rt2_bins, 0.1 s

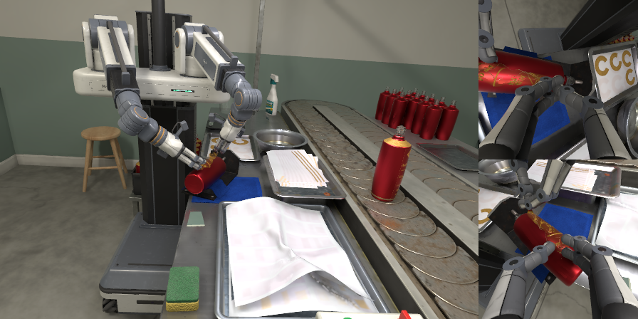R 391 204 124, -32 72 -61, 91 41 0, 9, tips 0 -14 146, 12 13 147, -12 12 146. L 302 271 139, -45 -32 -83, -88 30 37, 0, tips 0 -1 143, 12 0 146, -12 5 143. Camera 1325 284 529, -92 5 -38, 3 100 7

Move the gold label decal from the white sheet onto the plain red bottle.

0 128 128 128 128 128 128 235 128 128 128 128 128 128 128 128 128 126 126 125 127 129 128 255 128 128 128 128 128 128 128 128 128
